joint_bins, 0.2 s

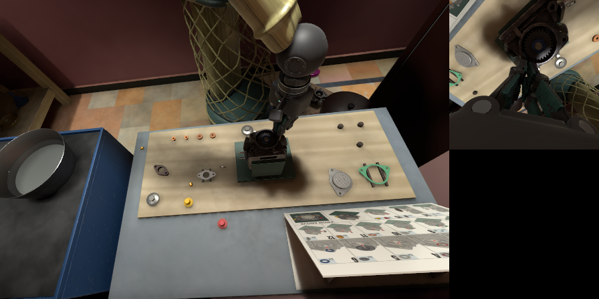R joints 145 48 0 108 120 45 118, 643 -522 178, 0 0 -100, -99 15 0, 4. Torso joints 744. Camera 785 -843 670, -39 29 -87, 74 67 -10

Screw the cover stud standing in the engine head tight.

127 114 118 126 150 116 198 0 127
